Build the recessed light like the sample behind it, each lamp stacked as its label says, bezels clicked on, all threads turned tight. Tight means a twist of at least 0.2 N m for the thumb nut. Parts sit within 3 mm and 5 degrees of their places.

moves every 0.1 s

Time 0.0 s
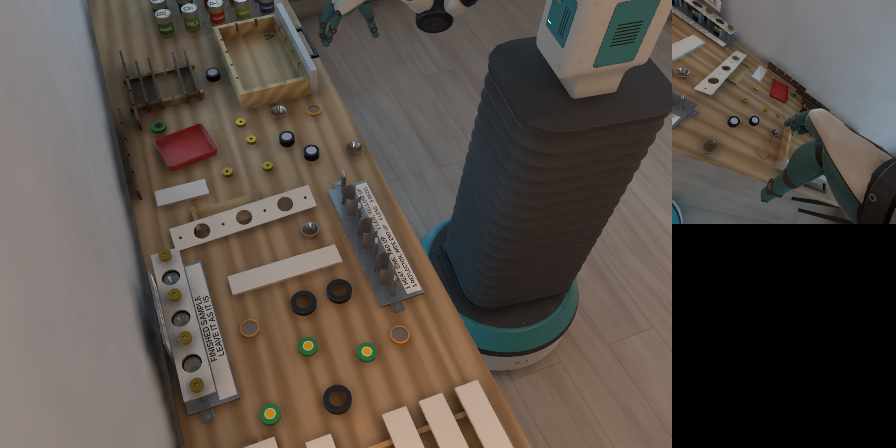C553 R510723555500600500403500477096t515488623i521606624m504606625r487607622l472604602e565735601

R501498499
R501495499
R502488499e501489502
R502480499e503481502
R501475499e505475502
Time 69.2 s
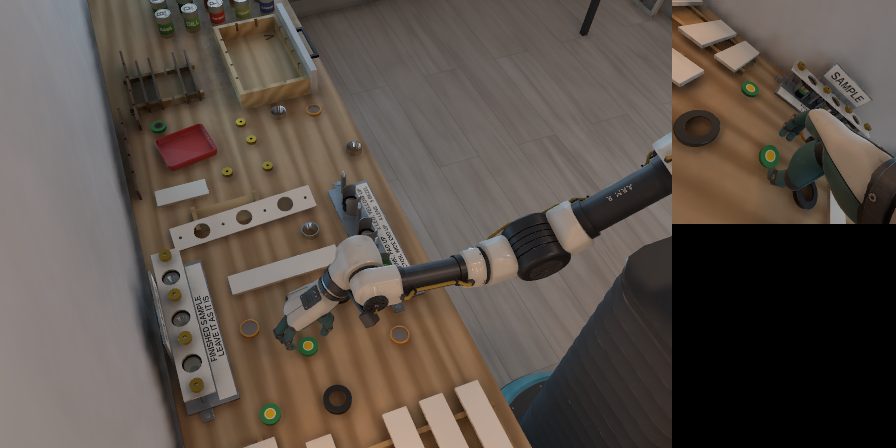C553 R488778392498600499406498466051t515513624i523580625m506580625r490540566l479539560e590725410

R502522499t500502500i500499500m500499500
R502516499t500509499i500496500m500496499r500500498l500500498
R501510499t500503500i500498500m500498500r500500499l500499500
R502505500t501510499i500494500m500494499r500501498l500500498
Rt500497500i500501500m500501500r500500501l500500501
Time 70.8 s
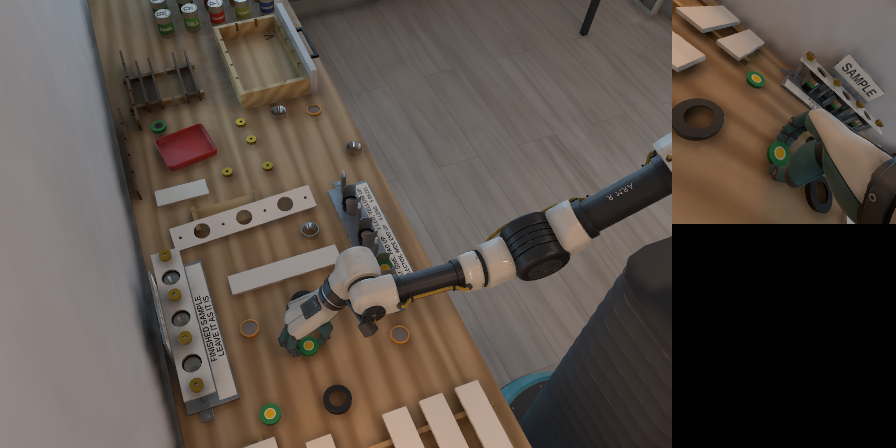C553 R488786392498600499406498466036t515519625i524570625m506569626r490540566l478539560e589724409

Rt501520496i499491498m500493497r500500497
Rt501522495i499491498m500492497l501500497
R502501500t502522495i499491498m500491498r500500497
R502495500i499490498r500500497l501500498
R501484500m500491497r500500497l501500498
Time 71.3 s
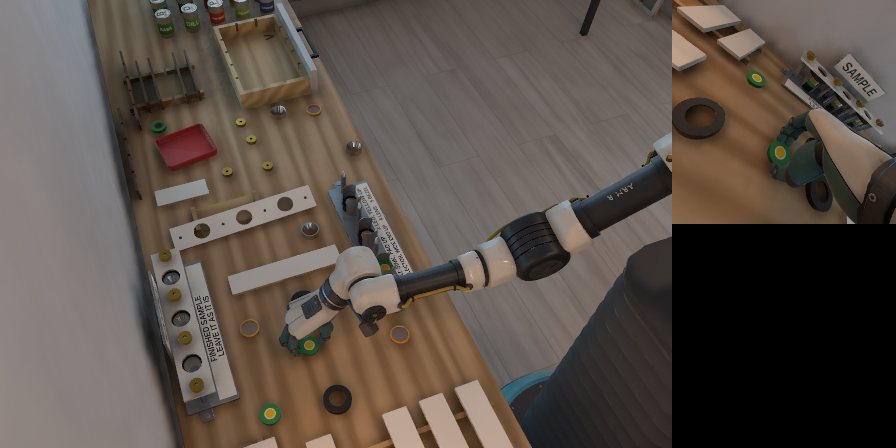C553 R488786392499600499406498466033t515521624i524569625m506569625r490540562l479539556e589724409

R501467499r500500497l500500498
R502453501
R506446508r500501497l500500498
R510448518
R517463533
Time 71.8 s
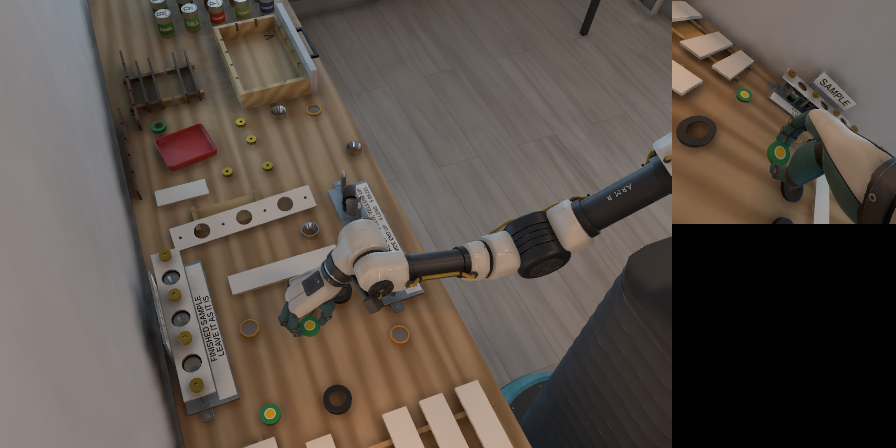C553 R490765395498600499406497466033t515521624i524569626m506569625r490541558l479539553e592727413

R522478545r499501498l500501499
R527492553
R527496553
R527499553r500502499l500501499
R526498552
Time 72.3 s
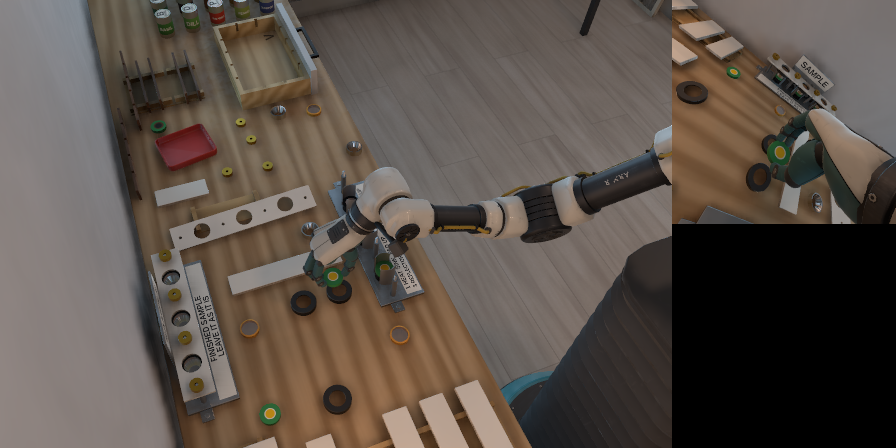C553 R501760420498600499406498466033t515521624i524569626m506569625r490542556l478541552e601734437

R526498553
R526498553
R526499553
R527500552
R524505546
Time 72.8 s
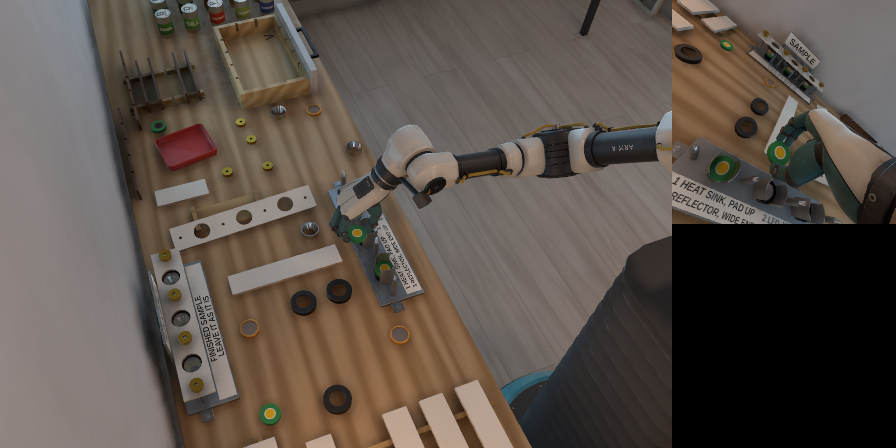C553 R513760444498600499406498466033t515521624i524569626m506569625r490543556l478541551e615725471

R520510537
R512514523
R506514510
R501509501
hold
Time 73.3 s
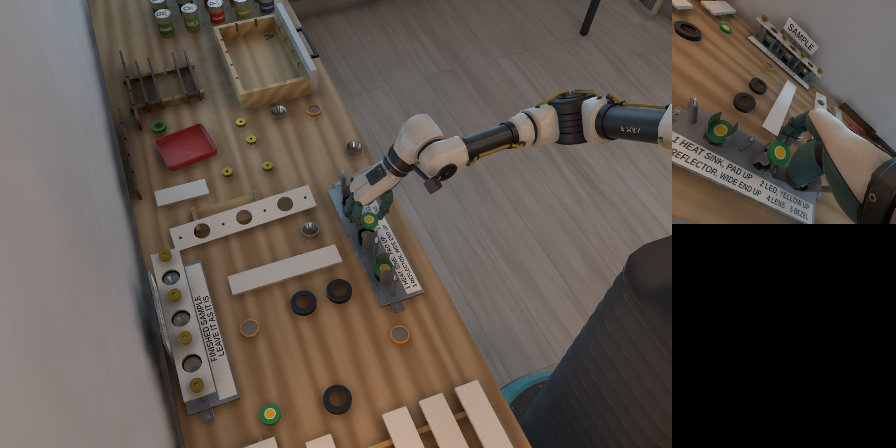C553 R519767457498600499406498465033t515521624i524569626m506569625r490543556l478541551e622717482

hold
hold
hold
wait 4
R500502499
R500506499
